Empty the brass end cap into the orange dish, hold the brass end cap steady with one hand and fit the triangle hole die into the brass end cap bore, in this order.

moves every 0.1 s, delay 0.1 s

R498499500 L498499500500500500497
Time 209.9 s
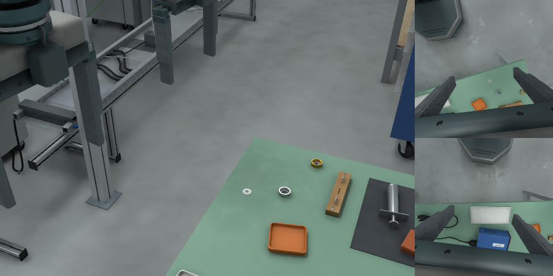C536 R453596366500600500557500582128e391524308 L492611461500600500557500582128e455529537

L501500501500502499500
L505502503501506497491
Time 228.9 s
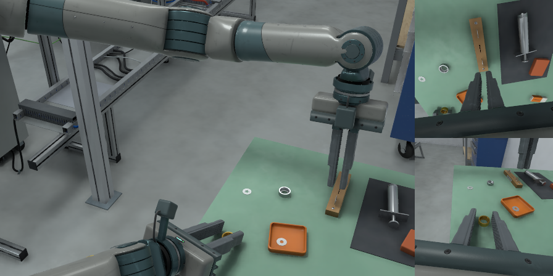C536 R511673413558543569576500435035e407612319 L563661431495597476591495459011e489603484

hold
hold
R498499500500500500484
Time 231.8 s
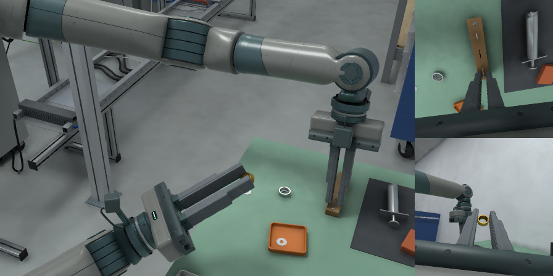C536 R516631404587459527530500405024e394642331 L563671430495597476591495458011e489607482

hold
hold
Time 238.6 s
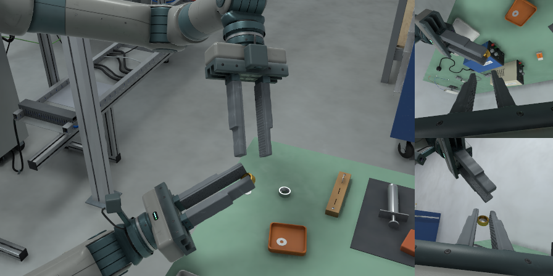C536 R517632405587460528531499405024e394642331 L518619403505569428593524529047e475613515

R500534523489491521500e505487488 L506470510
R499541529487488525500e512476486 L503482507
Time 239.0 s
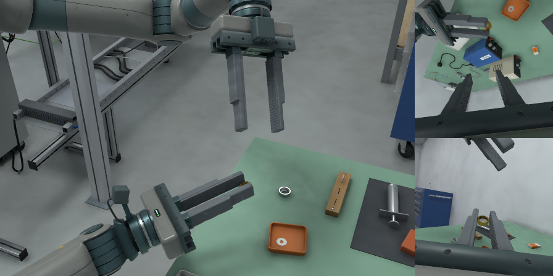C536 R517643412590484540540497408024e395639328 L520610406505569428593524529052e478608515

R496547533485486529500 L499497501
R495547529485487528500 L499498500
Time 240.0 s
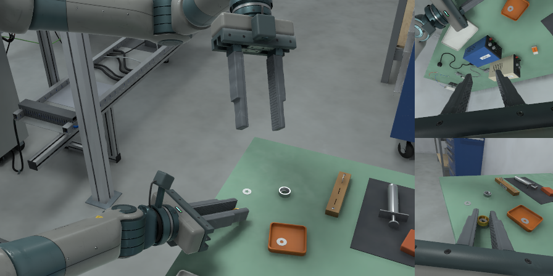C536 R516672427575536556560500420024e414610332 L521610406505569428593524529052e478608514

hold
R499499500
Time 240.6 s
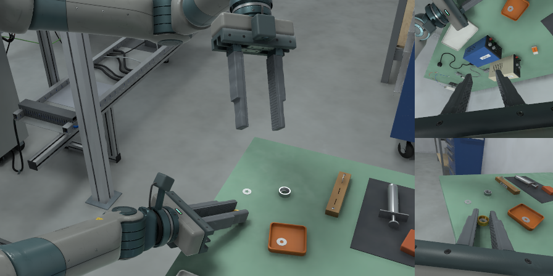C536 R516673427575536556560500420024e414611333 L521610406505569428593524529052e478608515

hold
hold
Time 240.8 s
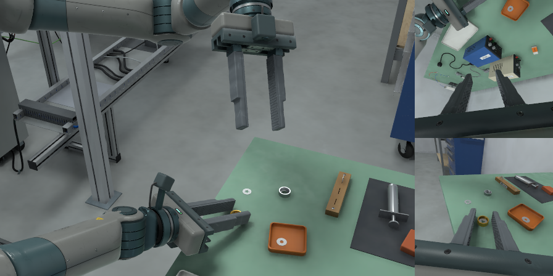C536 R516673427575536556560500420035e414611333 L521610406505569428593524529052e478608515

R498497499
R497495499
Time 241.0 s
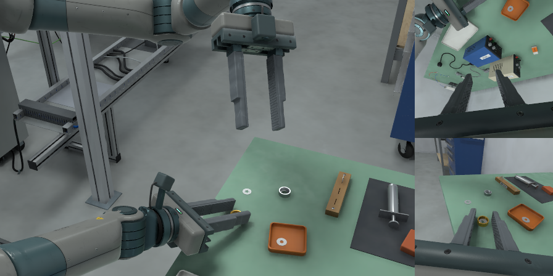C536 R516673427575536556560500420035e414611333 L521610406505569428593524529052e478608515

R495490497
R492484495
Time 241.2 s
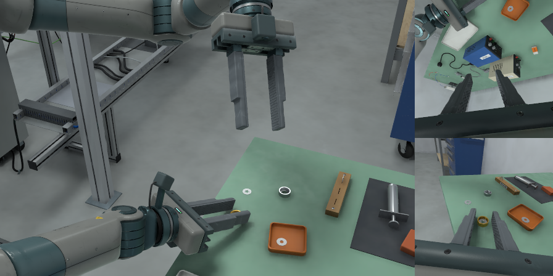C536 R516672427575536556560500420035e414610332 L521610406505569428593524529052e478608515

R488477491500500500506
R482472487
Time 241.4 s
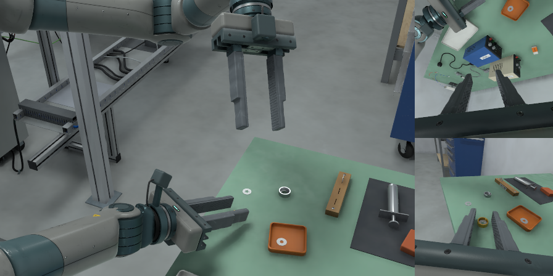C536 R515670426575536555560500420035e414608331 L521610406505569428593524529052e478608515

R477469484500500500506
R474467482
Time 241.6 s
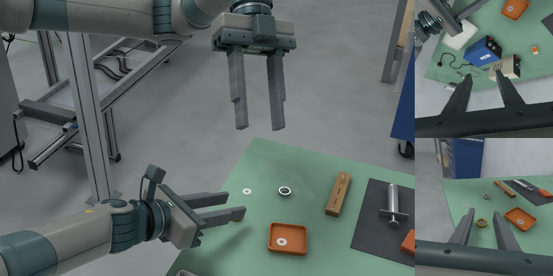C536 R512666424575536555559500420048e414604328 L521610406504569428593524529052e478608515

R476470483
R480475486
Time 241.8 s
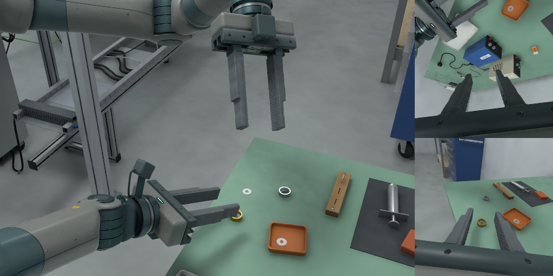C536 R508661421575536555559500420048e414599323 L521610406504569428593524529052e478608515

R486483491
hold
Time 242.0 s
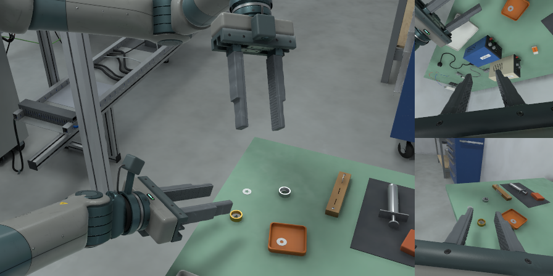C536 R505657419575536555559500420048e413594319 L521610406505569428593524529052e478608515

R496495498500500500503
hold
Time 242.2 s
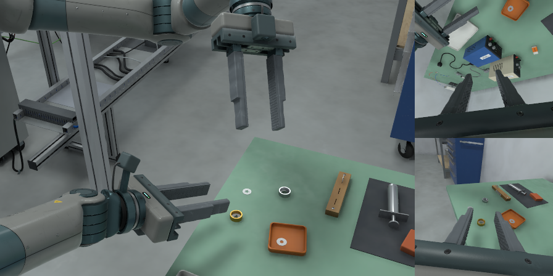C536 R504656418575536555559500420048e412592317 L521610406505569428593524529052e478608515

hold
R498499500
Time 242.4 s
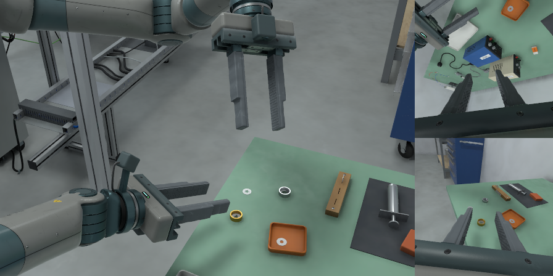C536 R504655418575536555559500419051e412592317 L521610406505569428593524529052e478608515

hold
hold
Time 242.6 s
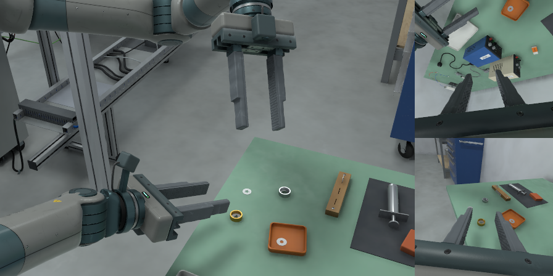C536 R504655418575536555559500419051e412592317 L521610406505569428593524529052e478608515

hold
hold
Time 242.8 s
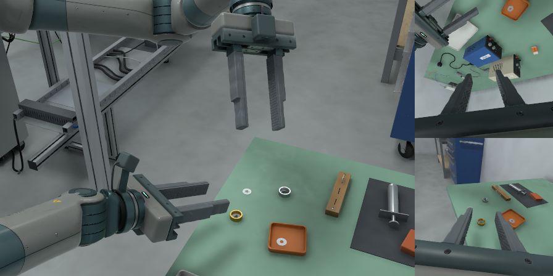C536 R504655418575536555559500419051e412592317 L521610406505569428593524529052e478608515

hold
hold
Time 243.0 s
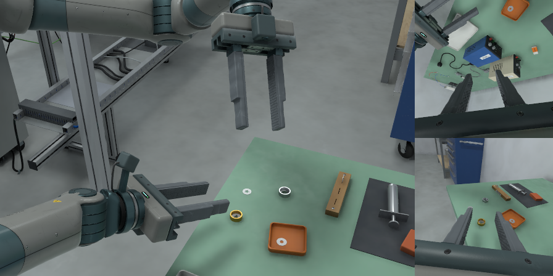C536 R504656418575536555559500419051e412592317 L521610406505569428593524529052e478608515

done
